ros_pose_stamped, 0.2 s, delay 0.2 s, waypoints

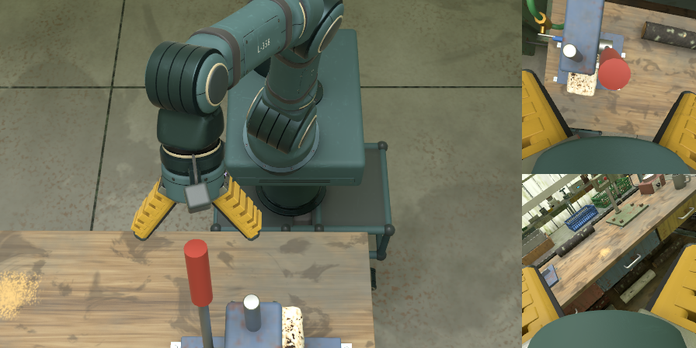R 484 -299 1239, 49 87 -7, 81 -48 -33, 87. L 160 595 1478, 0 50 -87, 100 1 0, 87. Camera 67 937 2232, 2 -49 -87, -100 -1 -2
right_pose: {position: {x: 0.4842, y: -0.2986, z: 1.2391}, orientation: {x: -0.684, y: -0.257, z: -0.523, w: 0.438}}
right_gripper: {position: 0.0870}
left_pose: {position: {x: 0.1598, y: 0.5947, z: 1.4778}, orientation: {x: -0.681, y: -0.685, z: -0.182, w: 0.183}}
left_gripper: {position: 0.0870}

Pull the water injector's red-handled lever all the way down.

right_pose: {position: {x: 0.4843, y: -0.2985, z: 1.2391}, orientation: {x: -0.685, y: -0.257, z: -0.523, w: 0.438}}
left_pose: {position: {x: 0.1614, y: 0.6207, z: 1.4418}, orientation: {x: -0.679, y: -0.688, z: -0.184, w: 0.181}}
